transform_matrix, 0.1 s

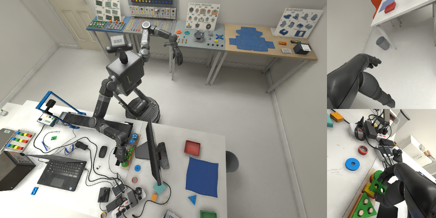R 470 -562 84, 0 0 -100, 40 -92 0, 26, tips 15 25 124, 23 67 125, 6 67 126, -10 43 56, -22 42 51. L 246 472 211, 0 0 -100, -91 42 0, 96, tips 15 12 123, 21 -106 124, 4 -106 125, -13 -107 122, -28 -104 102. Base. Camera 826 -457 1163, -31 35 -88, 79 61 -3
right matrix: 0.918 0.396 -0.001 0.470 0.396 -0.918 0.002 -0.562 0.000 -0.002 -1.000 0.084; gripper: 0.026; thumb: 0.015 0.025 0.124; index: 0.023 0.067 0.125; middle: 0.006 0.067 0.126; ring: -0.010 0.043 0.056; little: -0.022 0.042 0.051
left matrix: -0.422 -0.907 0.005 0.246 -0.907 0.422 0.000 0.472 -0.002 -0.005 -1.000 0.211; gripper: 0.096; thumb: 0.015 0.012 0.123; index: 0.021 -0.106 0.124; middle: 0.004 -0.106 0.125; ring: -0.013 -0.107 0.122; little: -0.028 -0.104 0.102
base: 0.000 0.000 0.000

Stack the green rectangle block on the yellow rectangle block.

right matrix: 0.919 0.395 -0.001 0.470 0.395 -0.919 0.002 -0.563 0.000 -0.002 -1.000 0.083; gripper: 0.011; thumb: 0.016 0.041 0.120; index: 0.022 0.059 0.123; middle: 0.006 0.059 0.123; little: -0.021 0.041 0.052
left matrix: -0.422 -0.907 0.005 0.246 -0.907 0.422 0.001 0.472 -0.003 -0.004 -1.000 0.211
